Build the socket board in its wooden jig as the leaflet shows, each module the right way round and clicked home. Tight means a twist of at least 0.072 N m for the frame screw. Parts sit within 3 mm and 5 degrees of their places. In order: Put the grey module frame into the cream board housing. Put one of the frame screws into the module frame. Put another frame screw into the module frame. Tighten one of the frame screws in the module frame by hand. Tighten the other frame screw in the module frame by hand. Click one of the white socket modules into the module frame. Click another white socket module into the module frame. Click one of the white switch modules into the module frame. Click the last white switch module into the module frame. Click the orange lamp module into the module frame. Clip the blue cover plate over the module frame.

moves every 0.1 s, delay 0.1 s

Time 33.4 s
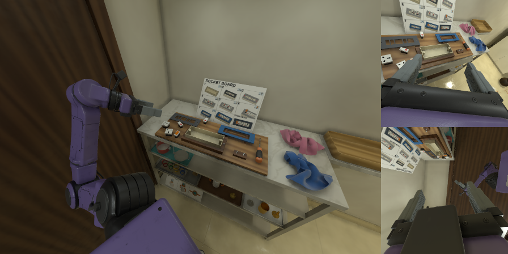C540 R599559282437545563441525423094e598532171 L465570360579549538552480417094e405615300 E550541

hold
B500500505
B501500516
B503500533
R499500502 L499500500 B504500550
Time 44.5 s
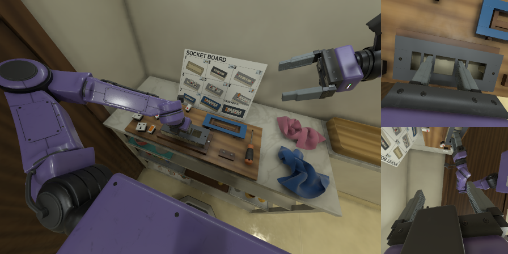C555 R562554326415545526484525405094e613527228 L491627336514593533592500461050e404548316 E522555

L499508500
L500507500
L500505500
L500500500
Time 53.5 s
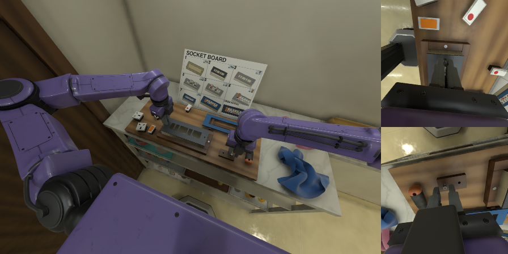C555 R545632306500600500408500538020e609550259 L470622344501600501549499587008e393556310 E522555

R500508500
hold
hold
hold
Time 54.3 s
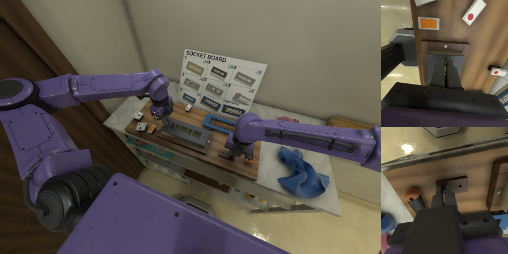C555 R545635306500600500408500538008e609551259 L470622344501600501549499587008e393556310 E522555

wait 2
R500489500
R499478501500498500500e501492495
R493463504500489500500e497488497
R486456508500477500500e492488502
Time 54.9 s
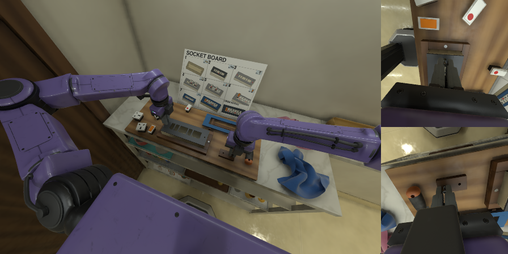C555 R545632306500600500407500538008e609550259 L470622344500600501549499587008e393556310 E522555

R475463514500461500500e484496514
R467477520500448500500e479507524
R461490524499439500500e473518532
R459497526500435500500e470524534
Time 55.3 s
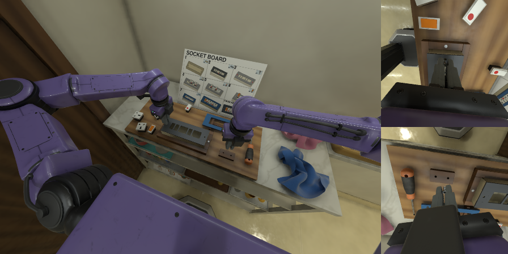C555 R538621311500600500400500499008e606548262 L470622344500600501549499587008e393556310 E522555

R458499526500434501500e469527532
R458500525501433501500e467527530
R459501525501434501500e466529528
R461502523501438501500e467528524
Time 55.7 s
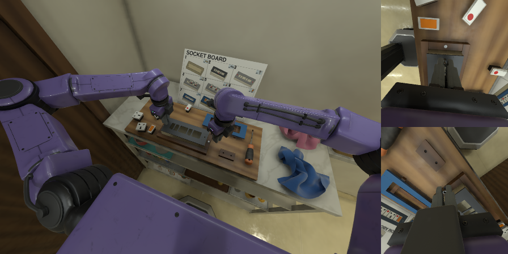C555 R526620319500600499424500435008e596555271 L470622344500600501549499587008e393556310 E522555

R469504519501451500500e471523519
R478506513500466500500e480519512
R488505507500481500500
hold
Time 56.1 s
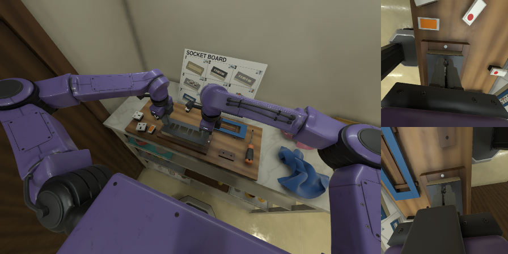C555 R516621324500600500465500406008e587562278 L470622344501600501549499587008e393556310 E522555

hold
hold
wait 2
R500500501 L500500501
R500501501501500500500 L501501501499500501500
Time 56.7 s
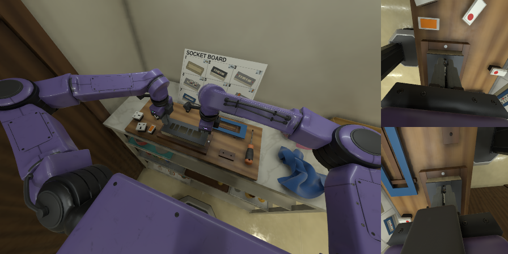C555 R516622325500600499470500405008e586564279 L470622344501600501549499587008e393556310 E522555

R500503501 L501503501
R500506501 L501505501
R501507501 L501507500
R501508500 L500508500
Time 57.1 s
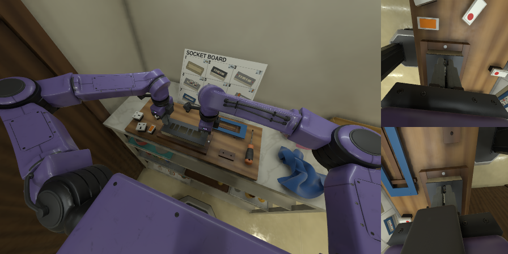C555 R515623325500600500470500405008e585564279 L470623344500600500549500587008e394556311 E522555

R500508500 L500508500
R500508499 L500507500
R500508500 L500507500
R500508500 L500507500
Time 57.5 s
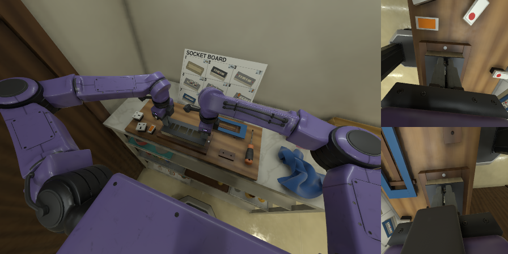C555 R516626325500600500470500405008e586566279 L470626344500600500549500587008e394556311 E522555

hold
hold
hold
L500501499
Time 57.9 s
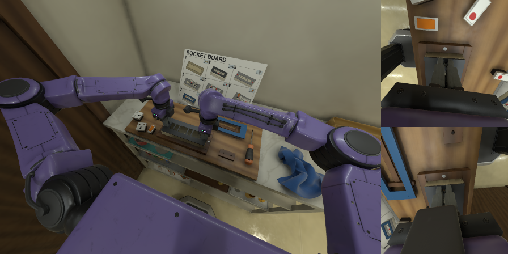C555 R516627325500600500470500405008e586567279 L470627344500600500549500587008e394557312 E522555

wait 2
R500501500500523501500 L500501500500523500500
R500501500500547501500e499485499 L500501500500547500500
R500501500500567501500 L500501500500567500500
R500501500500576500500e494475499 L500501500500576500500
R500501500500579500500 L500501500500579500500
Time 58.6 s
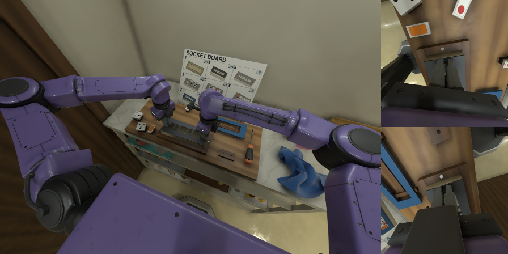C555 R516627326500600500439500420008e585563279 L470627344500600500575500566008e395556312 E522555

R500501500500580500500e492474498 L500501500499580500500
R500501500500580500500 L500501500499580500500
R500501500500580500500 L500501500499580500500
R500501500500580501500e487471496 L500501500500580500500
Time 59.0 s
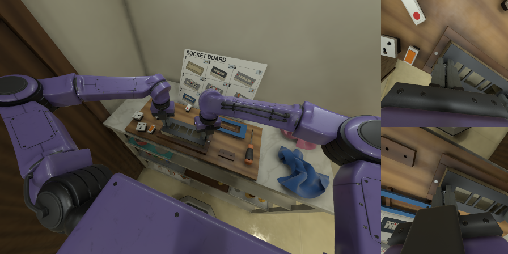C555 R516627326500600501400500491008e583555279 L470627344500600500599500489008e395554312 E522555

R500501500500579501500 L500501500500581499500
R500501500500579501500 L500501500500581499500
R500501500499580501500e482472494 L500501500499580500500
R499501500499580500500 L500501500499580500500
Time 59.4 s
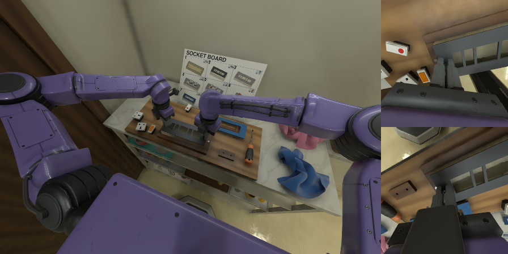C555 R516627325500600501426499568008e579545277 L470627344500600500558500419008e395553311 E522555

R499501500499580500500e478474493 L500501500499580500500
R499501500500580500500 L500501500499580500500
R499501500500580500500 L500501500500580500500
R499501500500580500500e472475490 L500501500500580500500
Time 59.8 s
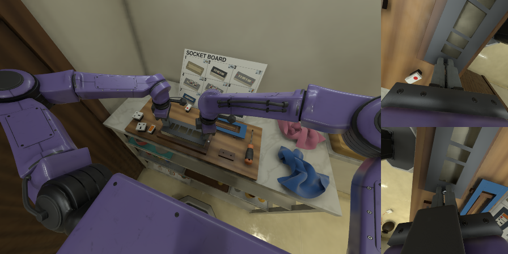C555 R516627325500600500501500600008e573537275 L470627344500600500478500402008e396551311 E522555

R499500501500580500500 L500501500500580500500
R500500501500579500500 L500501500499580500500
R500500501500579501500 L500501500499580500500
R500500501500579501500e468483488 L500501500499580500500
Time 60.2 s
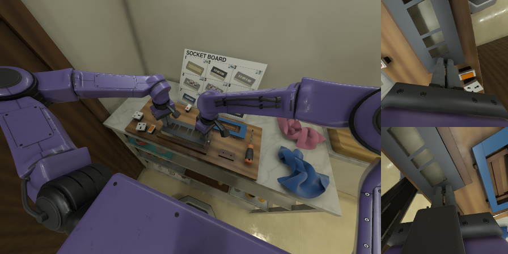C555 R516627325500600500575500566008e564529272 L470627344500600500413500451008e396549311 E522555

R500500501500576501500e476489492 L500501500499576500500
R500500501500557500500 L500501500500556500500
R500500501500530500510 L501501500500530500510
R500500501500491500508e509504504 L501501500500492500508
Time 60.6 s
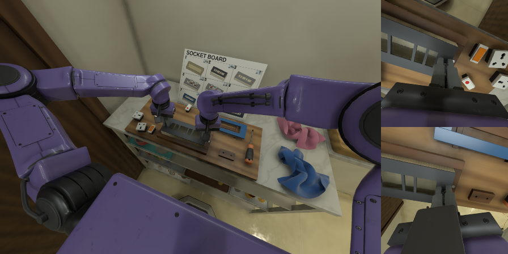C555 R516627325500600500599500488008e555524268 L470627344500600500405500532008e397547311 E522555

R500500500500459500500 L500501500500459500500
R500500500500436500500 L500500500500436500500
R501500500500425500500e533520512 L500500500500425500500e497508501
R500500500500422500500 L501500500500422500500
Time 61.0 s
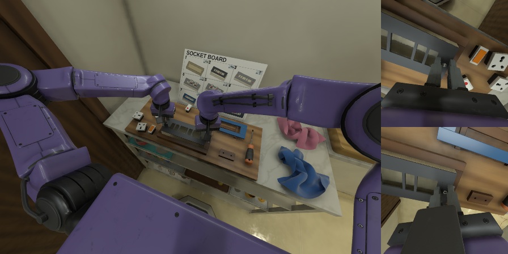C555 R516627325500600500599500515016e559526270 L470627344500600500400500506016e397548311 E522555

R500500500500421500500 L500500500500421500500
R500500500501421500500e530526511 L500500500500420500500
R500500500501420500500 L500500500500420500500
R500500500501420500500 L500500500500420500500
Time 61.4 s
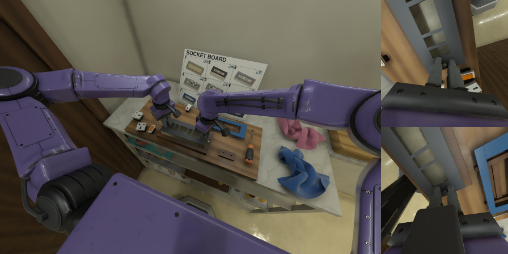C555 R515627325500600500556500583016e569533273 L470627344500600500428500431016e396550311 E522555

R501500500501420500500e524529509 L500500500500420500500
R501500500500421499500 L500500500500420500500
R501500500500421499500e520532508 L500500500500420501500
R500501500500421500500 L500500500500420501500
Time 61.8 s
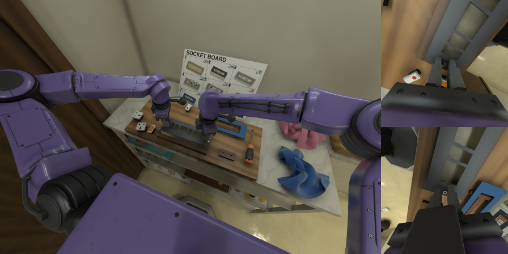C555 R516627325499600500476500597016e577541276 L470627344500600500503500400016e396551311 E522555

R500501500500420500500 L500500500500420501500
R500500500501420500500e514531505 L500500499501420500500
R500500501501420500500 L500500500501420500500
R500500500501421500500 L500500500501420500500
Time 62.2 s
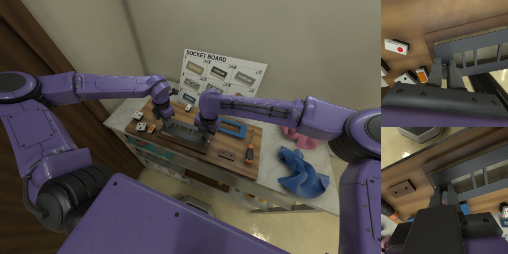C555 R516627325500600500412500547016e581551278 L470627344500600499577500436016e395553311 E522555

R500500500500421500500e509530503 L500500500500420500500
R500500500500421500500 L501500500500420500500
R500500500500420500500e505531503 L501500500500420500500
R500500500500420500500 L500500500500420501500
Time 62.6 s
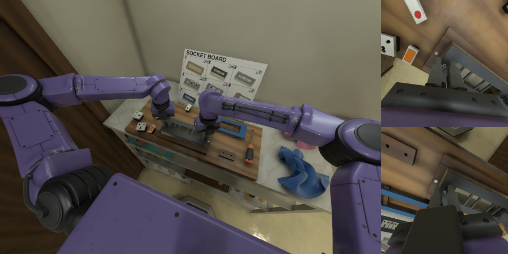C555 R515627325500600500410500456016e585562279 L470627344500600500597500524016e395555311 E522555

R501501500500424500500e504530501 L500500499500424500500
R501501500500444500500 L500500499500443500500e498507500
R501501500501466500500 L500500499
R500500500 L500500500
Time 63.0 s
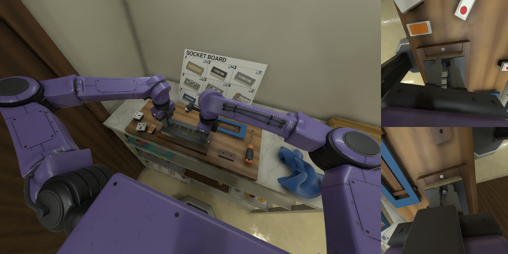C555 R516627325500600500458500409016e586569279 L470628344500600500559500580016e395556312 E522555

hold
R500500500500499500500
R500500500
hold
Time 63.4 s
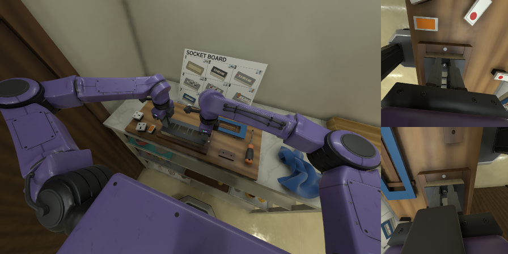C555 R516627325500600500470500404016e586570279 L470627344500600500549500587016e394557311 E522555

hold
R500499500500523500484 L500500500500523500484
R500499499500547500500 L500499500500546500500
R500499499500567500500e498474499 L500499500500567500500
R500499499500576500500 L500499500500576500500
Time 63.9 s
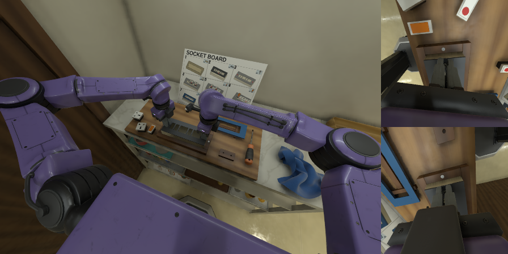C555 R516627325500600500447500415008e586568279 L470627344500600500569500572008e394556311 E522555

R500499500500578500500e494473499 L500499500500579500500
R500499500500580500500 L500499499500580500500
R500499500500580500500e491472498 L500499499500580500500
R500499500500580500500 L500499499500580500500
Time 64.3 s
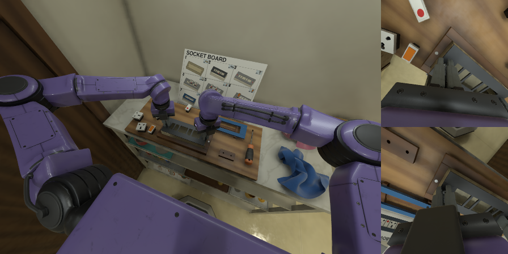C555 R516627325500600500402500480008e584559279 L470627344500600500600500499008e395555311 E522555

R500499500500580501500 L500499499500580500500
R500499500500580501500e489471495 L501499500500580500500
R500499500500580501500 L501499499500580500500
R500499500500580500500 L501499500500580500500
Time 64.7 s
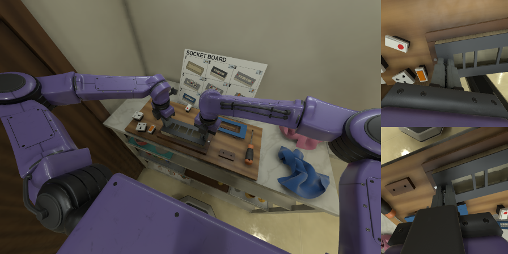C555 R516627325500600500420500560008e581550278 L470627344500600500566500425008e395553311 E522555

R500499500500579500500e482471494 L501499500499580500500
R500499500500579500500 L500500499499580500500
R499499500500580500500 L500499499499579500500
R500499500500580501500e477473491 L500500499499580500500
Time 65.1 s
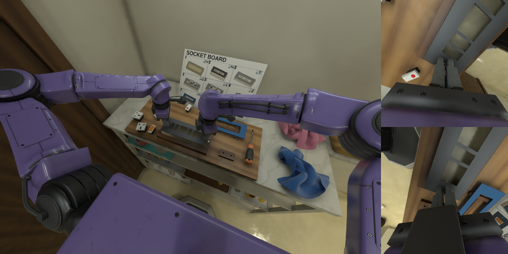C555 R516628325500600500501500600008e574539275 L470627344499600500478500402008e396550311 E522555

R500499500500580501500 L500499499500580500500
R500499500500580501500 L501499500500580499500
R500499500500580500500e471477490 L501499500499580500500
R500499500500580500500 L501499500499580500500
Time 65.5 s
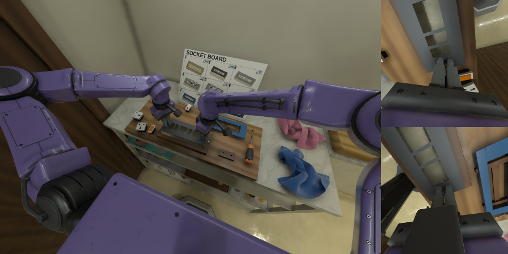C555 R516627325500600500575500566008e566531272 L470627344500600500413500451008e397548311 E522555

R500499501500580500500 L500499499500580500500e502497500
R500499501500576500500 L500500499500576500500
R500499501500556500500 L500500499500556500500
R499499500500530500510 L500500500500530500510
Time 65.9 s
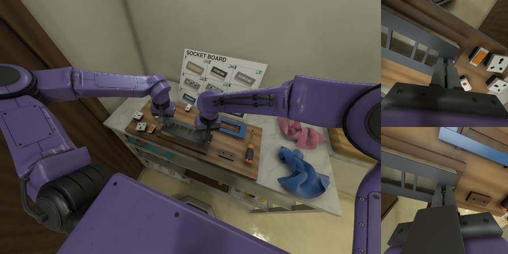C555 R516627325500600500600500500008e559526270 L470627344500600500402500520008e397548311 E522555

R500499500500491500508 L500499500500491500508
R501499500500459500500e520509507 L501499500500459500500
R501500500500436500500 L501500500500436500500
R500500500500425500500 L501500500500426500500
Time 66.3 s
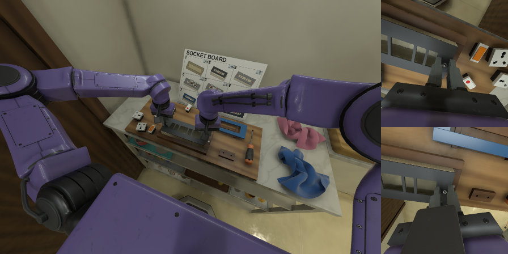C555 R516627325500600500600500506016e557526269 L470627344500600500401500515016e397548311 E522555

R500500500501421500500e533522512 L500500500500422500500
R500500500501421500500 L499500500500421500500
R500500500501421500500 L499500500500420500500
R501500500500421500500e528527510 L500500500500420500500
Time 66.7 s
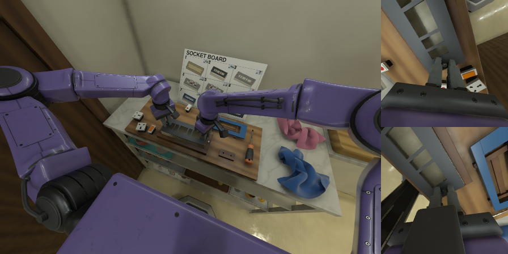C555 R515627325500600500564500577016e567532273 L470627344500600500421500438016e397549311 E522555

R501500500500420500500 L501500500500420500500
R500500500500420500500e524530509 L500500500500420500500
R500500500501420500500 L500500500500420500500
R500500500501421500500e519531507 L500500499500420500500
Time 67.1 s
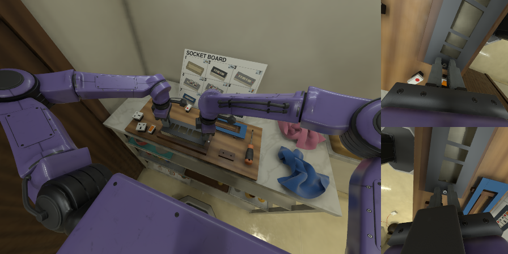C555 R515627325499600500475500597016e577542276 L470627344500600500504500400016e396551311 E522555

R500500500501421500500 L500500499500420500500
R500500500501421499500e515532506 L500499500500420501500
R501500500501420499500 L500500500500420501500
R500500500500420500500 L500500500500420501500
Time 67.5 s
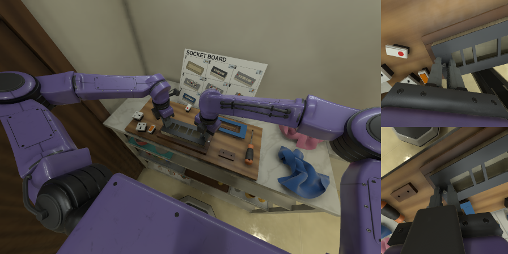C555 R515627325500600500412500547016e582551278 L470627344500600499577500436016e396552311 E522555

R500500500500420500500e511530503 L500500500501420500500
R500500500500421500500 L500500500501420500500
R500500500500421500500e508530502 L500500499501420500500
R500501500501421500500 L501500500500420500500
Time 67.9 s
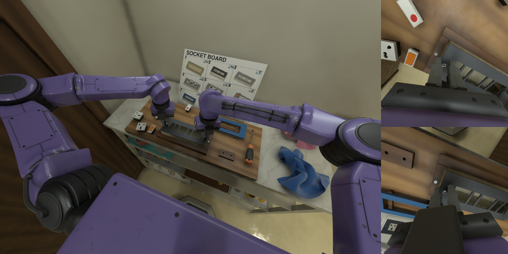C555 R515627325500600500406500466016e585560279 L470627344500600500599500514016e395554311 E522555

R501501500501420500500e506531501 L500500500500420500500
R501500500501424500500 L500500500500424500500e499508501
R501500500500443500500 L500500500500443500500
hold
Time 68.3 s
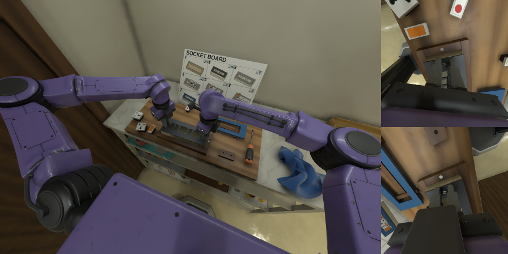C555 R516627325499600501452500413016e586567279 L470627344500600500565500576016e395555311 E522555

hold
hold
hold
hold
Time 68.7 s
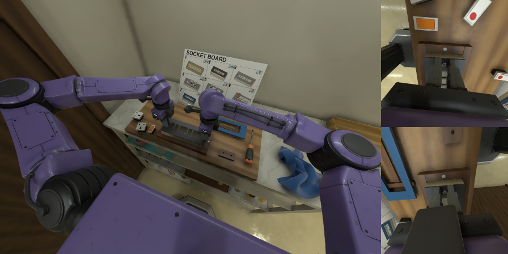C555 R516627325499600500470500405016e586570279 L470627344500600500549500587016e394556311 E522555

hold
R500500500500523500484 L500499500500523500484
R500500500500546500500e498483500 L500499500500546500500
R500500500500567500500 L500499500500567500500
R500500500500576500500e496474499 L500499500500576500500
R500500500500579500500 L500499499500579500500
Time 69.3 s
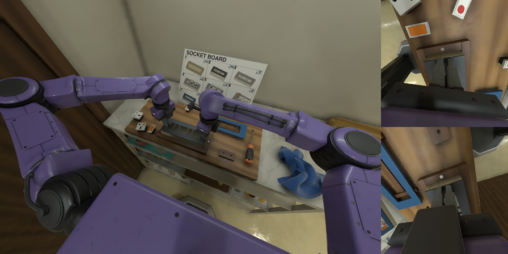C555 R516627325499600500432500427008e585563279 L470627344500600500582500558008e395555311 E522555

R500500500500579500500e494473498 L500499499500579500500
R500500500500580500500 L501499500500580500500
R500500500500580500500e491472497 L501499500500580500500
R500500500500580500500 L501499500500580500500
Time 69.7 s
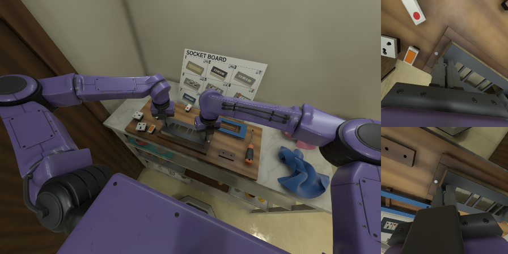C555 R516627325500600500400500501008e583555278 L470627344500600500598500479008e395553311 E522555

R500500500500580500500e488472496 L501499500500580500500
R500500500500579500500 L501499500500580500500
R500500500500579500500 L501499500500580500500
R500500500500579500500e482471494 L501499499499580500500
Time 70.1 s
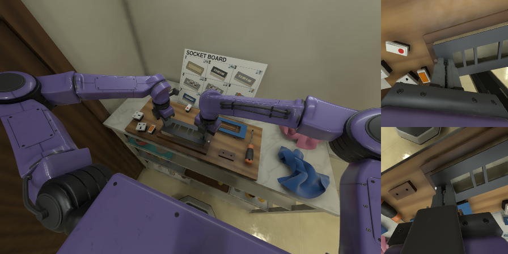C555 R516627325500600500427500568008e581548277 L470627344499600500558500419008e396552311 E522555

R500499500500580501500 L501499499499580500500
R500499500500580501500 L501499499499580500500
R500499500500580501500e477473492 L500500500499580499500
R499499500500580500500 L500500500499579499500
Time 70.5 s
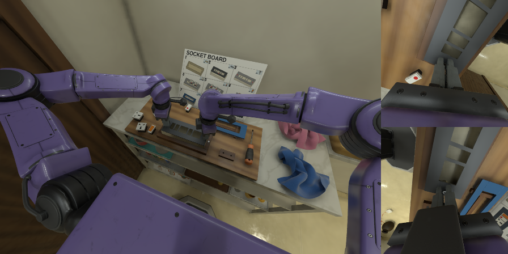C555 R516627325500600500501500600008e575539275 L470627344499600500479500402008e397550311 E522555

R500499500500580500500 L500500500499579499500
R500499500500580500500e471476490 L500499499500580500500
R500499500500580500500 L501499499500580500500e501497500
R500499500500579500500 L501499499500580500500
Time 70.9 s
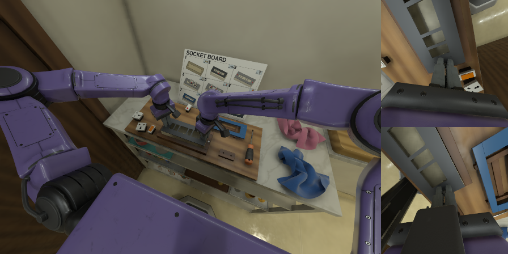C555 R516627325500600500575500566008e567531272 L470627344500600500413500450008e397549311 E522555

R500499500500576500500 L501499500500576500500
R500499501500556500500 L500499500500557500500
R500499501500530500510 L500499500500530500510
R500500501500491500508 L500500499500491500508
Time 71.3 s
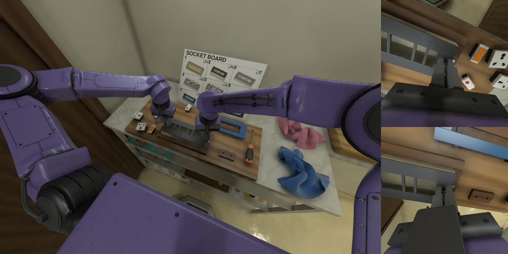C555 R516627325500600500599500488008e556525269 L470627344500600500405500532009e397548311 E522555

R501500500500459500500e520510507 L501500499500459500500
R501500500500436500500 L501500500500436500500
R501500500500425500500 L501500500500426500500
R500500500501421500500e533522512 L500500500500422500500
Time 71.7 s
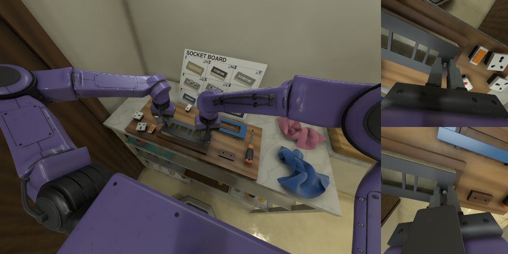C555 R515627325500600500597500525016e563528271 L470627344500600500400500495016e397548311 E522555

R500500500501421500500 L499500500500421500500
R500500500501421500500 L499500500500420500500
R501500500500421500500e527528510 L500500500500420500500
R501500500500420500500 L500500500500420500500
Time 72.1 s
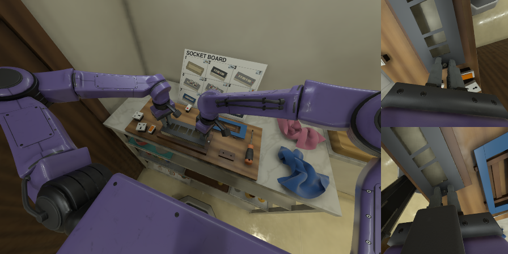C555 R515627325500600500547500588016e572536274 L470627344500600500436500423016e396550311 E522555

R500500500500420500500e524532509 L500500500500420500500
R500500500501420500500 L500500500500420500500
R500500500501421500500 L500500500500420500500
R500500500501421500500e516530506 L500500500501420500500
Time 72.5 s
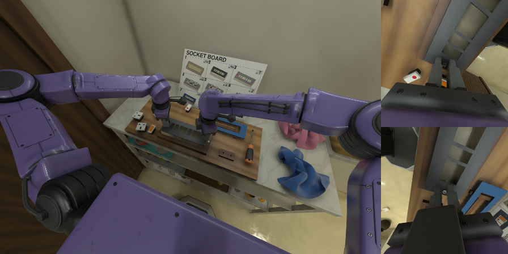C555 R515627325499600500465500594016e579545277 L470627344500600499514499401016e396552311 E522555

R500500500501421499500 L500499500501420501500
R500500500501420500500e514532505 L500500499500420501500
R501500500501420500500 L501500500500420500500
R501501500500420500500e510532504 L501500500500420500500
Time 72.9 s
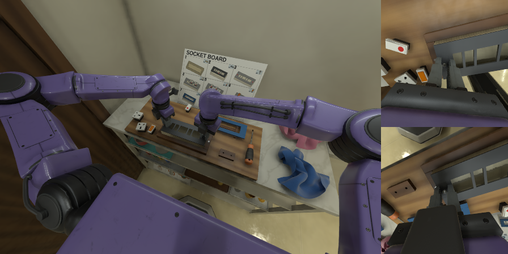C555 R515627325500600500407500537016e583554278 L470627344500600500583500444016e395553311 E522555

R501500500500421499500 L500500500500420500500
R500500500500421499500e506532503 L500500499500420500500
R500500500501420500500 L500500500500420500500
R500500500500420500500 L500500499500420501500
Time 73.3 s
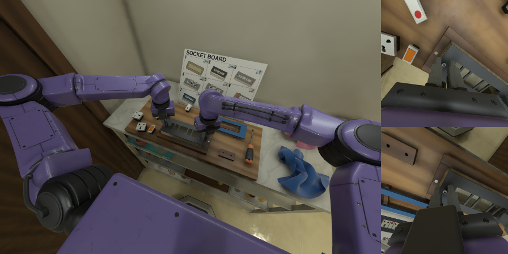C555 R516627325500600500406500466016e585560279 L470627344500600500599500514016e395554311 E522555

R500500500500424500500e503528501 L500500500500424501500
R500500500500444500500 L500500500500444501500e499506501
R500500500500467500500 L500500500500466500500
hold
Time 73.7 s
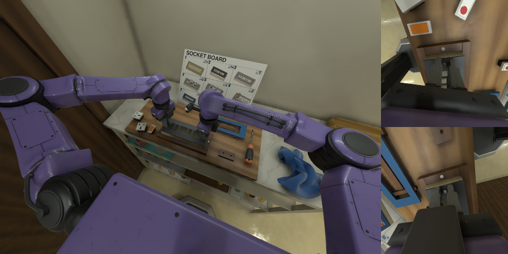C555 R515627325500600500463500407016e586570279 L470627344500600500555501583016e395556312 E522555

R500500500500495500500
hold
hold
hold
